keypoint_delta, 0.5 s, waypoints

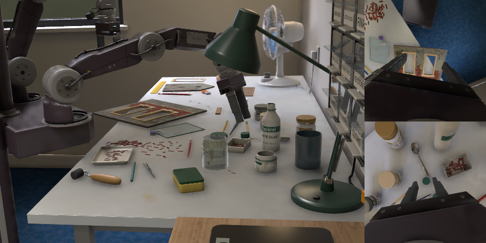R 189 430 1617, 29 94 -18, -52 0 -85, 46. L -289 258 1904, 0 100 0, -60 0 80, 110. Camera 501, -1 26 97, 100 4 0

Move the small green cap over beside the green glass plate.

R505555496499500501499499500 L499500500
